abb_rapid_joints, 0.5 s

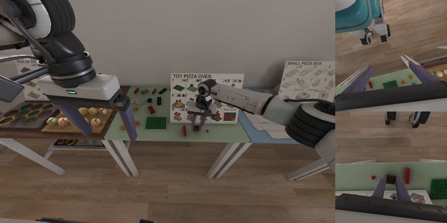R joints 84 13 -97 58 -91 79 -131, 576 -91 43, 1 0 -100, 4 100 0, 30. L joints 120 54 -90 127 -61 98 -105, 315 200 283, 0 0 -100, 0 100 0, 128. Torso joints 307. Base. Head 8 43. Camera 152 12 542, 73 11 -68, 14 -99 0
T_ROB_R: MoveAbsJ [83.7,12.7,-97.0,58.3,-91.1,79.4,-131.4], vmax, fine, tool0;
T_ROB_R: g_MoveTo 30.4;
T_ROB_L: MoveAbsJ [119.9,54.2,-90.3,127.1,-61.4,98.2,-104.9], vmax, fine, tool0;
T_ROB_L: g_MoveTo 128.0;
Set_torso [307.0];
Set_base [0.0,0.0,0.0];
Set_head [8.3,42.8];

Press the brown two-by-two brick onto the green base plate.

T_ROB_R: MoveAbsJ [92.9,18.5,-94.8,76.1,-86.3,87.0,-120.2], vmax, fine, tool0;
T_ROB_R: g_MoveTo 19.2;
T_ROB_L: MoveAbsJ [119.8,54.2,-90.4,127.3,-61.6,98.0,-104.9], vmax, fine, tool0;
Set_torso [308.5];
